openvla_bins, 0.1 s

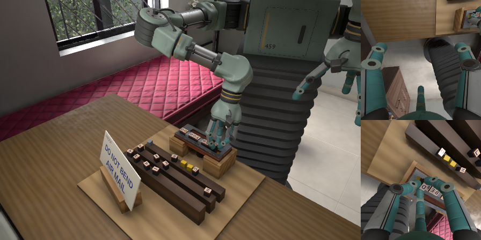R 120 76 822, -18 90 39, -80 -36 48, 11, tips 0 -8 147, 15 8 149, -14 6 148. L 366 -46 612, 0 81 58, -95 -18 24, 142, tips 0 82 147, 71 -41 147, -71 -41 147. Base. Camera 659, 0 -82 -58

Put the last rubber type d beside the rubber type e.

129 128 129 128 128 128 0 128 128 128 128 128 128 128 128 128 128 128 128 128 128 128 255 128 128 128 128 128 128 128 128 128 128 128 128
